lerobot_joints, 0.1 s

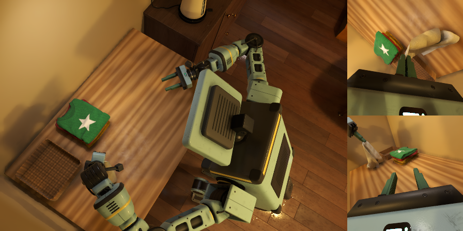R joints 114 76 -82 136 33 -21 55, 523 -179 179, 72 66 -22, 68 -74 0, 45. L joints 147 51 -92 77 112 -83 -135, 626 303 240, 26 -36 -89, -21 88 -42, 3. Torso joints 287. Base. Camera 348 463 1412, 6 -38 -92, -92 -38 10
{"right_j1.pos": 113.6, "right_j2.pos": 75.7, "right_j3.pos": -81.7, "right_j4.pos": 135.8, "right_j5.pos": 33.4, "right_j6.pos": -21.5, "right_j7.pos": 54.9, "right_grip.pos": 41, "left_j1.pos": 146.8, "left_j2.pos": 50.6, "left_j3.pos": -92.4, "left_j4.pos": 77.4, "left_j5.pos": 112.3, "left_j6.pos": -83.3, "left_j7.pos": -135.5, "left_grip.pos": 3, "t1.pos": 286.5, "forward.pos": 0.0, "left.pos": 0.0, "turn_left.pos": 0.0}

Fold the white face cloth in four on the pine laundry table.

{"right_j1.pos": 113.5, "right_j2.pos": 75.7, "right_j3.pos": -81.7, "right_j4.pos": 135.8, "right_j5.pos": 33.3, "right_j6.pos": -21.5, "right_j7.pos": 54.9, "right_grip.pos": 41, "left_j1.pos": 147.2, "left_j2.pos": 52.0, "left_j3.pos": -89.6, "left_j4.pos": 80.4, "left_j5.pos": 113.6, "left_j6.pos": -80.0, "left_j7.pos": -129.8, "left_grip.pos": 0, "t1.pos": 286.5, "forward.pos": 0.2, "left.pos": 0.0, "turn_left.pos": 0.0}
